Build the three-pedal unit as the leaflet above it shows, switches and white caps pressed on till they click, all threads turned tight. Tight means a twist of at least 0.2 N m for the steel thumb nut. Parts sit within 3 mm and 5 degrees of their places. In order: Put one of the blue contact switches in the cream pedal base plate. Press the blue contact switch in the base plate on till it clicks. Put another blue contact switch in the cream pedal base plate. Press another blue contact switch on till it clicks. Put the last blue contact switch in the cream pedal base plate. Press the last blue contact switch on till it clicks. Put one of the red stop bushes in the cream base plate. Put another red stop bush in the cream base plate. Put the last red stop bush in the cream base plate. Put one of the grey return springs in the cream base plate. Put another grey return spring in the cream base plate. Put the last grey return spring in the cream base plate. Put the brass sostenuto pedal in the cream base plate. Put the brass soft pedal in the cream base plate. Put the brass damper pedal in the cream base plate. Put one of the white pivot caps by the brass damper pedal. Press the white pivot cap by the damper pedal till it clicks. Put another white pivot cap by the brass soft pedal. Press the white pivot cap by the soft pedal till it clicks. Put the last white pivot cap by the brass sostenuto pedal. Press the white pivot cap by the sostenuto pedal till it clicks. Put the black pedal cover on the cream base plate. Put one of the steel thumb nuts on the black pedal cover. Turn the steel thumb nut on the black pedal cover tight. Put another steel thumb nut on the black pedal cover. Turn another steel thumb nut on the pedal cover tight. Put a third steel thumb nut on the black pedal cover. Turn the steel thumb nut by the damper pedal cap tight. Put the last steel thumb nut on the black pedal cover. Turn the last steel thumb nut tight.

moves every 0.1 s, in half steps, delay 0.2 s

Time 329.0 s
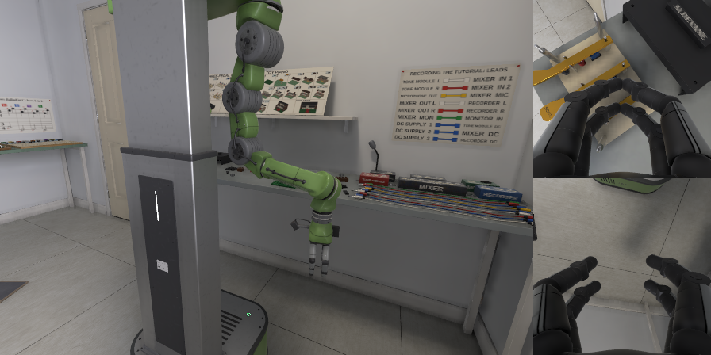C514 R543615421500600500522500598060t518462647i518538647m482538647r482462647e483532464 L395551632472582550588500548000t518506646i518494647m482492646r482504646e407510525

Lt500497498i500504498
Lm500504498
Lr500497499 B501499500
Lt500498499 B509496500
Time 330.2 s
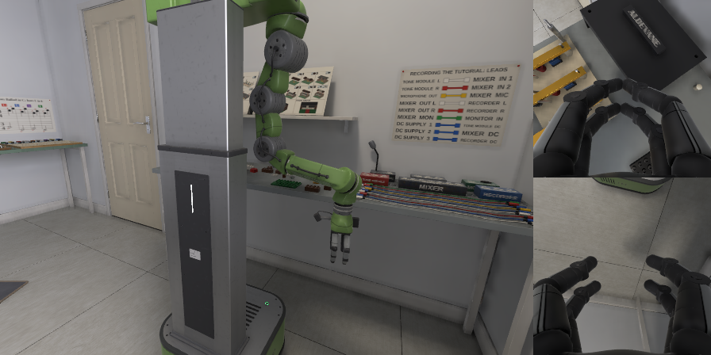C514 R566615440499600500522501597060t518462647i518538647m482538647r482462647e503532481 L417551651472582550587501548000t518506646i518494646m482492646r482505646e427510541

hold
hold
hold
hold
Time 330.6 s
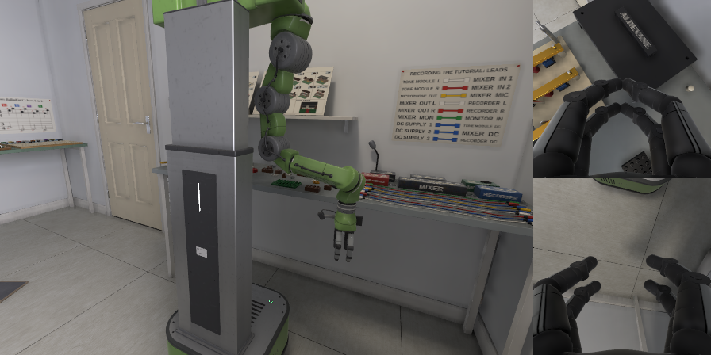C514 R567615441500600500522500597060t518462647i518538647m482538647r482462647e508532485 L418550651472582550587500549000t518506646i518493646m482492646r482505646e431510544

hold
hold
hold
hold
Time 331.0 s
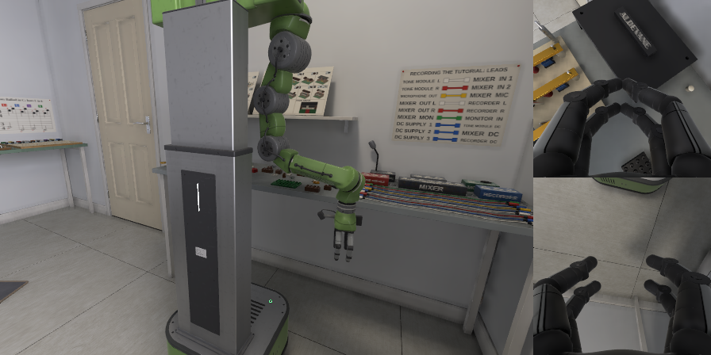C514 R568615442500600500522500598060t518462647i518538647m482538647r482462647e508532485 L419551652472582550587500548000t518506646i518493646m482492646r482505646e431510544

L504500502500502500500t500498499m500503498r500498498
L516504513501506502500t500504500i500497500m500498500r500503500
L532510529503512501500t500512500i500488500m500491500r500512500
L543514538506516501500t500516501i500484501m500487501r500516501
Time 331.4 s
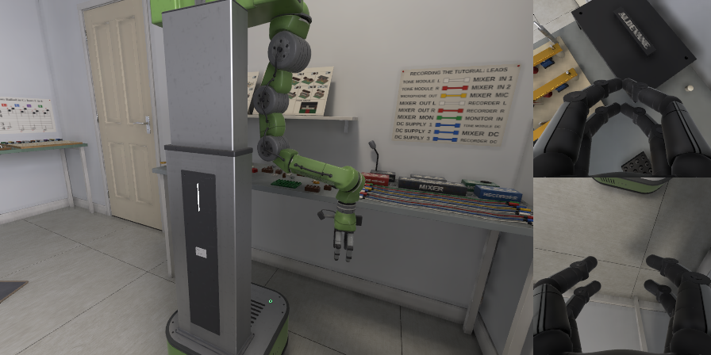C514 R568615441500600500522500597060t518462647i518538647m482538647r482462647e508532485 L420551653472582550588500548000t518507646i518493646m482492646r482505646e431510545

L551516540513518505500t500512501
L553516539523518509500t500505500i500493500m500494500
L552516537524518508500i500498500m500498500r500502500
L549516537523518506500t500499500
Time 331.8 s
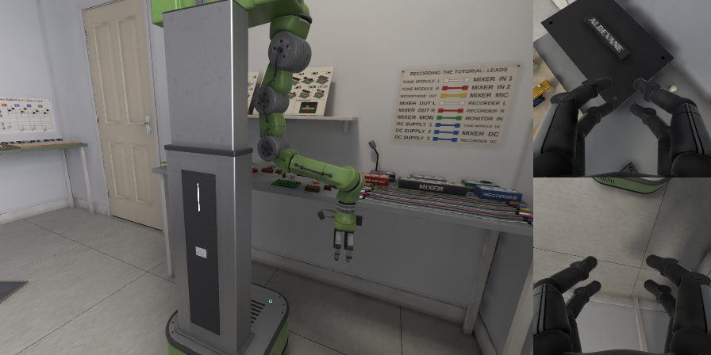C514 R568615441500600500522500598060t518462647i518538647m482538647r482462647e508532485 L429554661476577559593501537027t518522647i518479647m482480647r482520646e433511548

L549514540521518505500i500501500
L551516540518518505500
L550516541514518503500t500499500m500501500
L550518541507520500500
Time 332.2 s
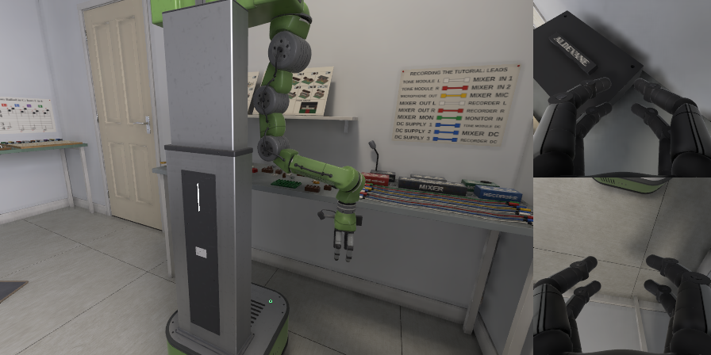C514 R568615441500600500522500598060t518462647i518538647m482538647r482462647e508532485 L440557670481567572597500525027t518521646i518478647m482479647r482521646e436515549

L548518542502518499500t500499500i500501500
L544520540499518498500
L534524532492514498500
L523528523486510497500
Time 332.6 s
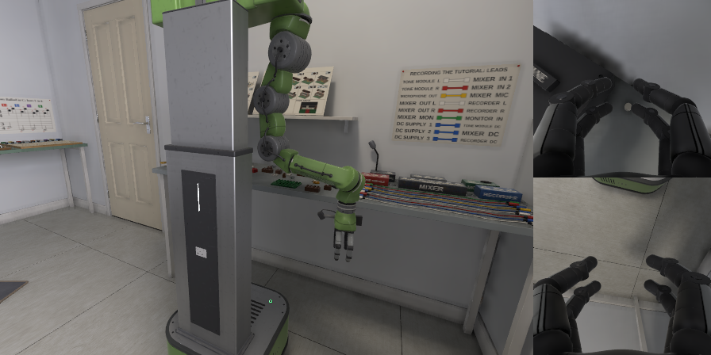C514 R568615441500600500522500598060t518462647i518538647m482538647r482462647e508532485 L451561679490564576599500513025t518520646i518479647m482480647r482521646e439515556

L512526514486506497500
L502520503487502499500
L500510500489500498500
L499506498489500498500
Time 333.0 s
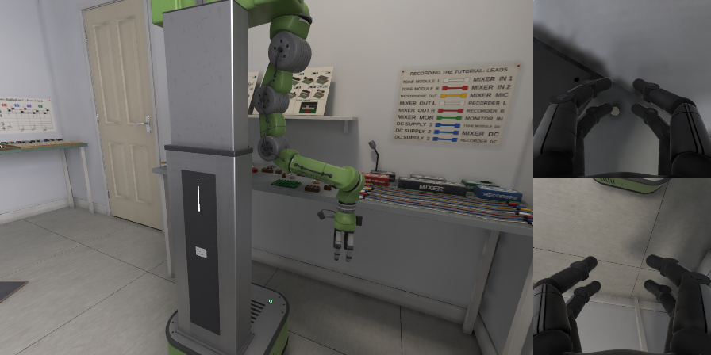C514 R568615441500600500522500598060t518462647i518538647m482538647r482462647e508532485 L456568684495570571600500507024t518520646i518480647m482480647r482521646e441511565

hold
hold
hold
hold
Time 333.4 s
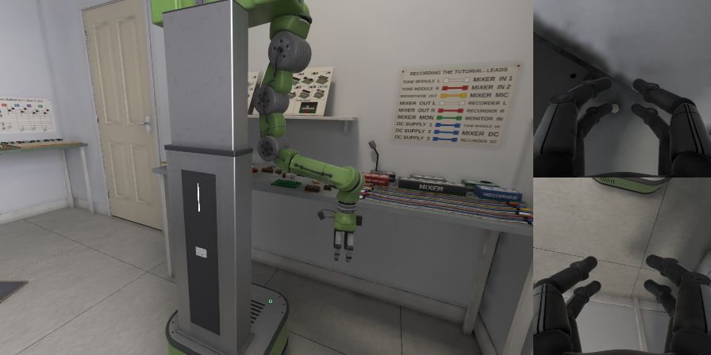C514 R568615441500600500522500598060t518462647i518538647m482538647r482462647e508532485 L456569684496575566600500507024t518520646i518480647m482480647r482521646e441509568

hold
L490498500
L483500500497500499500
L482510502490500500500
L488522503483502500500
L494530502484500498500
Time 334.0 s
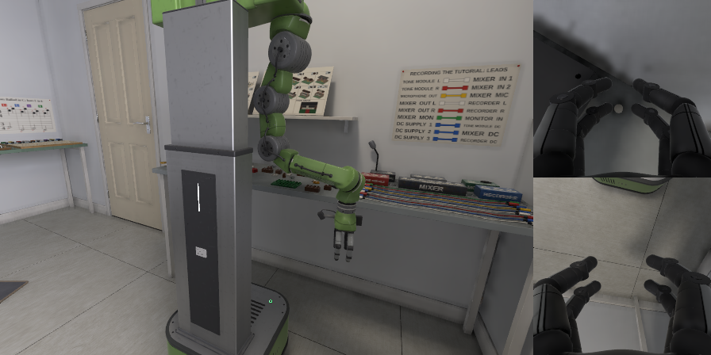C514 R568615441500600500522500598060t518462647i518538647m482538647r482462647e508532485 L454570684496576565600500507024t518520646i518480647m482480647r482521646e441508569

L497532499490500500500
L499524498494500499500
L499514498
L499506498
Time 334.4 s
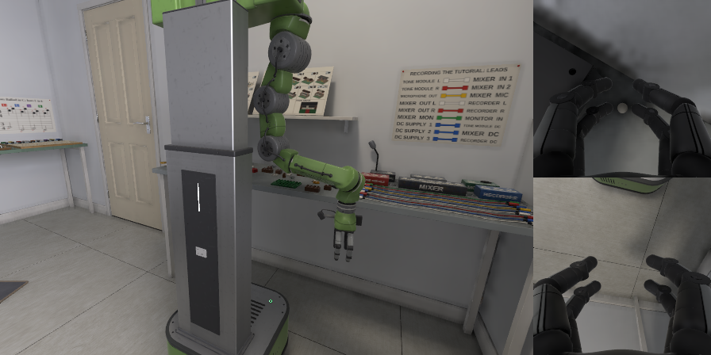C514 R568615441500600500522500598060t518462647i518538647m482538647r482462647e508532485 L453577685496582557600500506024t518520646i518480647m482480647r482521646e441505575

hold
hold
Lt500498500i500503500m500503500r500498500
Lt500495500i500506500m500505500r500495500
hold
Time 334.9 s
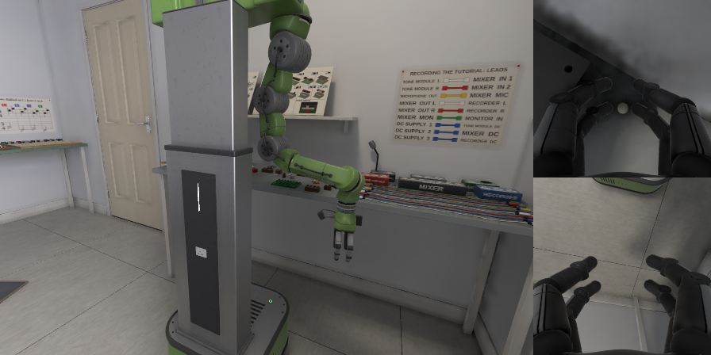C514 R568615441500600500522500597060t518462647i518538647m482538647r482462647e508532485 L453578685497582557600500506024t518520646i518480647m482480647r482521646e441505576

Lt500495500i500505500m500505500r500495500
Lt500499500i500502499m500501500r500499500
Lt500495498i500508497m500507497r500493497
L501496497t500491496i500515494m500514494r500486494
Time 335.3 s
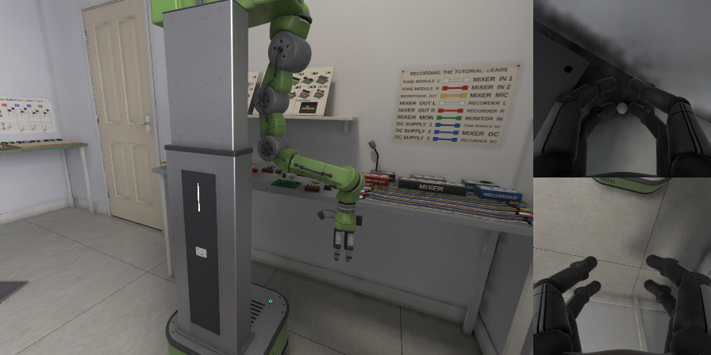C514 R568615441500600500522500598060t518462647i518538647m482538647r482462647e508532485 L453578685497582557600500506013t518514646i518486647m482485647r482515646e441505576

L501492497t500486494i500520491m500521491r500479491
L499484498m500520491
L499472498506500501500t500495498i500508497m500516494r500485494
L501464497510500500500t500506503i500490504m500499501r500500501
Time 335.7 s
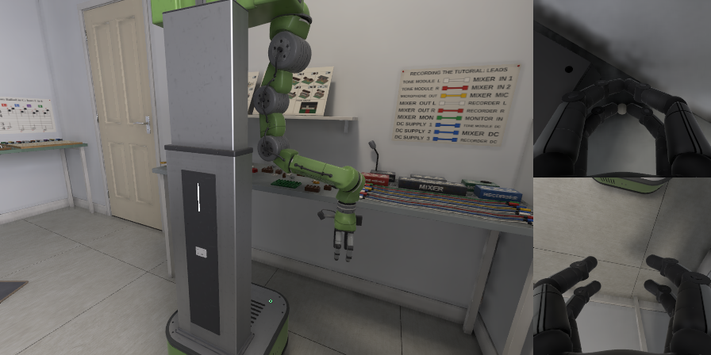C514 R568615441500600500522500598060t518462647i518538647m482538647r482462647e508532485 L453577685497582557600500506000t518508644i518496643m482488645r482513645e441505576

L501466494516500502500
L499466496520500501500r500499501
L498476494517500500500m500501500
L499484496511500502500i500499500
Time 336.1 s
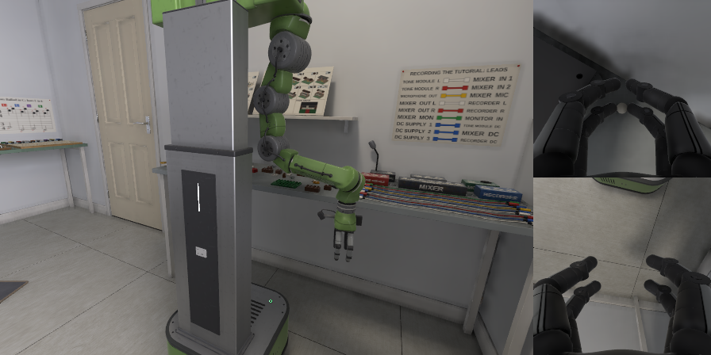C514 R568615441500600500522500597060t518462647i518538647m482538647r482462647e508532485 L453570684496577564600500506007t518512646i518489646m482486647r482515647e440507571

L501492497506500501500
Lm500502500r500497500
hold
Lr500497499
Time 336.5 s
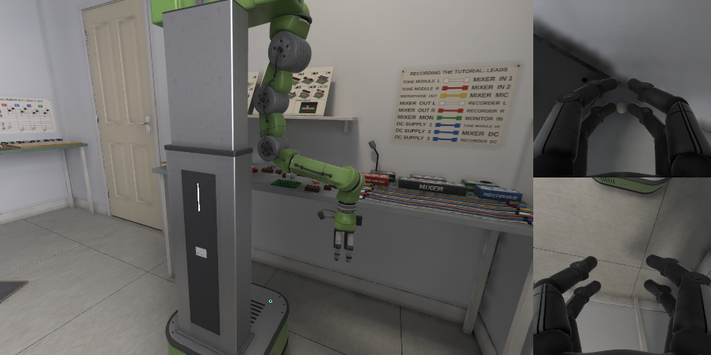C514 R568615441500600500522500598060t518462647i518538647m482538647r482462647e508532485 L453567684496572569600500506010t518513647i518487646m482485647r482514647e440510566

Lm500503499
L498496497503500501500
L499492496507500500500m500504499
L490484492513498501500
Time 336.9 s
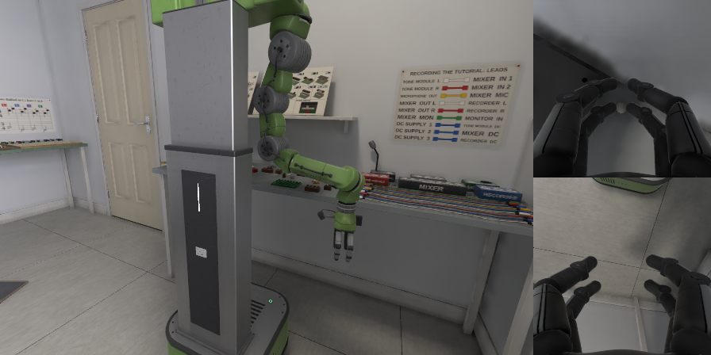C514 R568615441500600500522500598060t518462647i518538647m482538647r482462647e508532485 L453567684496572569600500506010t518513647i518487646m482485648r482514647e440510566

L469474487516492502500m500504498
L452472482513486501500m500504498r500497498
L440476480508484502500m500504498
L436484481503482501500r500496498
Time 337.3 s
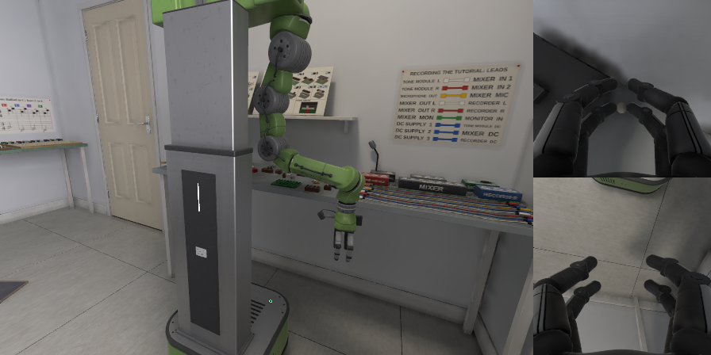C514 R568615441500600500522500598060t518462647i518538647m482538647r482462647e508532485 L448563682493565575599500510010t518513647i518487646m482486647r482514647e438513561

L434490482497482499500
L434490482494482499500m500504499
L434492482493482500500r500495499
L434492482492482498500
